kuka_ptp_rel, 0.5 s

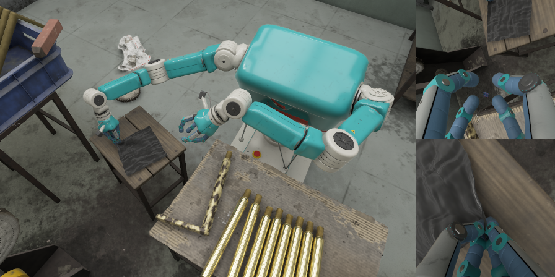R joints 41 68 9 64 80 -95 93, 544 -585 471, 18 33 -93, -25 -90 -37, 0, tips 0 -5 123, 7 0 128, 0 6 128, -5 0 127. L joints 129 17 -66 79 -102 62 -78, 519 -227 742, 33 -62 -71, -95 -21 -25, 27, tips 0 20 123, 20 0 123, 0 -20 123, -20 0 123. Torso joints 35. Camera 936 76 1489, -49 -26 -83, -48 88 0

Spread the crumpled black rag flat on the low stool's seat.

R: PTP_REL {A1 0.74, A2 0.18, A3 -0.56, A4 -0.79, A5 -0.63, A6 0.07, A7 -0.25}
L: PTP_REL {A1 0.25, A2 0.13, A3 0.31, A4 -0.21, A5 0.85, A6 0.71, A7 -0.05}
L: GRIP(26.6)
